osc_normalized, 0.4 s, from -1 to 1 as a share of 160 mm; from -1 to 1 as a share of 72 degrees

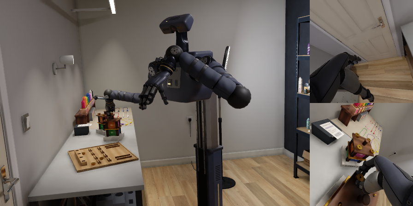R 183 -820 177, 0 -2 -100, -41 -91 2, 16, tips 14 32 124, 24 62 125, 7 64 125, -11 43 56, -22 42 51. L 458 319 435, 0 0 -100, -100 0 0, 96, tips 15 12 123, 21 -106 124, 4 -106 125, -13 -107 122, -28 -104 102. Base. Camera 1071 1307 625, -52 -84 -16, -84 54 -6

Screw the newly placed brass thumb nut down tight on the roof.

[0.003, 0.003, 0.000, 0.002, -0.001, -0.017, 0.98, 0.002, 0.006, 0.000, 0.000, 0.000, 0.000, 0.000, 0.000, 0.000, 0.000, 0.000, 0.000, 0.000, 0.000, 0.000, 0.000, 0.000, 0.000, 0.000, 0.000, 0.000, -1.00, 0.000, 0.000, 0.000, 0.000, 0.000, 0.000, 0.000, 0.000, 0.000, 0.000, 0.000, 0.000, 0.000, 0.000, 0.000, 0.000, 0.000, 0.000]
